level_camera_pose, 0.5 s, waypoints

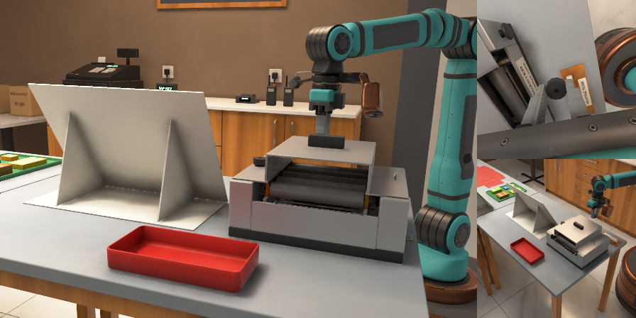R 207 169 1024, 0 100 0, 42 0 91, 28. Camera 296, 1 21 98, 100 -3 0
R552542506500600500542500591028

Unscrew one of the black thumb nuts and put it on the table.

R548571514500600500551500586000
